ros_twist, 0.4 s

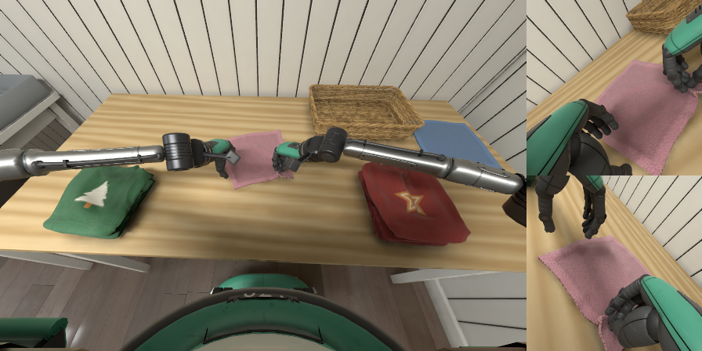R 481 -59 25, -2 13 -99, 79 61 6, 0, tips 14 49 120, 22 60 126, 4 54 123, -12 56 122, -27 58 109. L 468 109 60, 5 -11 -99, -98 19 -7, 51, tips 15 -14 124, 21 -80 125, 4 -80 125, -12 -80 121, -28 -83 109. Base. Head 0 49. Camera 124 0 500, 57 0 -82, 0 -100 0

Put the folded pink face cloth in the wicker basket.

right_twist: {linear: {x: -0.005, y: -0.003, z: 0.002}, angular: {x: 0.00, y: 0.00, z: 0.00}}
right_gripper: {position: 0.019}
right_thumb: {thumb_x: 0.000, thumb_y: -0.016, thumb_z: 0.000}
right_index: {index_x: 0.001, index_y: 0.010, index_z: 0.000}
right_middle: {middle_x: 0.000, middle_y: 0.013, middle_z: 0.000}
right_ring: {ring_x: 0.000, ring_y: 0.010, ring_z: -0.002}
right_little: {little_x: 0.000, little_y: 0.013, little_z: 0.000}
left_twist: {linear: {x: 0.005, y: 0.004, z: 0.008}, angular: {x: 0.00, y: 0.00, z: 0.00}}
left_gripper: {position: 0.054}
left_thumb: {thumb_x: 0.000, thumb_y: 0.000, thumb_z: 0.000}
left_index: {index_x: 0.000, index_y: -0.002, index_z: 0.000}
left_middle: {middle_x: 0.000, middle_y: 0.000, middle_z: 0.000}
left_ring: {ring_x: 0.000, ring_y: -0.003, ring_z: 0.000}
left_little: {little_x: 0.000, little_y: -0.004, little_z: -0.001}
cmd_vel: {linear: {x: 0.000, y: 0.000}, angular: {z: 0.000}}
head: {pan: 0.00, tilt: 0.00}
